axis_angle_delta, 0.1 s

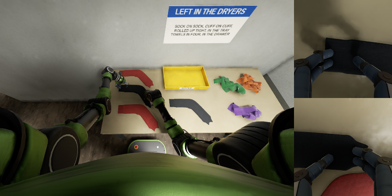R 506 -20 847, 5 -6 -100, -76 -65 0, 39, tips 0 -29 145, 12 27 147, -12 27 147. L 659 233 847, 8 0 -100, 1 -100 0, 40, tips 0 29 146, 12 -28 147, -12 -28 147. Base. Head 0 63. Camera 97 1 1714, 45 0 -89, 0 -100 0

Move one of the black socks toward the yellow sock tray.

right position: 0.0 0.0 -0.4; gripper: 4.0; thumb: 0.0 0.0 0.0; index: 0.0 0.0 0.0; middle: 0.0 0.0 0.0
left position: 0.0 0.0 -0.4; gripper: 4.0; thumb: 0.0 0.0 0.0; index: 0.0 0.0 0.0; middle: 0.0 0.0 0.0
base: 0.0 0.0 0.0
head: 0.1 0.0
